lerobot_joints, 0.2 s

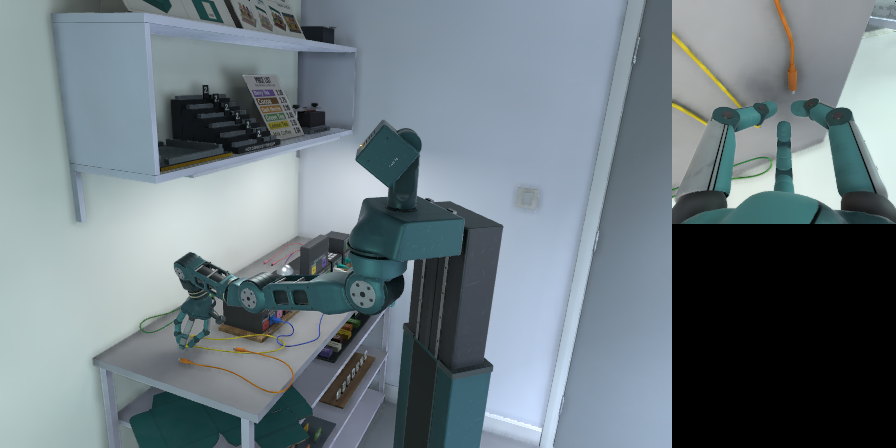R joints 52 66 33 -17 -106 -65, 466 -464 888, 38 5 -92, 91 16 38, 20, tips 0 -18 152, 16 9 152, -16 9 152. Torso joints 596. Base. Camera 508 880 1671, -34 -89 -30, -94 34 4
{"j1.pos": 51.9, "j2.pos": 65.7, "j3.pos": 33.3, "j4.pos": -16.6, "j5.pos": -106.2, "j6.pos": -65.1, "grip.pos": 14, "thumb_x.pos": 0.0, "thumb_y.pos": -18.3, "thumb_z.pos": 152.2, "index_x.pos": 16.0, "index_y.pos": 9.2, "index_z.pos": 152.4, "middle_x.pos": -16.2, "middle_y.pos": 9.4, "middle_z.pos": 152.1, "t1.pos": 595.6, "forward.pos": 0.0, "left.pos": 0.0, "turn_left.pos": 0.0}

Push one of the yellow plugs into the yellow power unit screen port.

{"j1.pos": 54.0, "j2.pos": 66.0, "j3.pos": 32.2, "j4.pos": -11.1, "j5.pos": -107.1, "j6.pos": -58.3, "grip.pos": 14, "thumb_x.pos": 0.0, "thumb_y.pos": -18.5, "thumb_z.pos": 152.1, "index_x.pos": 16.0, "index_y.pos": 9.5, "index_z.pos": 152.0, "middle_x.pos": -16.7, "middle_y.pos": 9.3, "middle_z.pos": 152.2, "t1.pos": 595.6, "forward.pos": 0.0, "left.pos": 0.0, "turn_left.pos": 0.0}
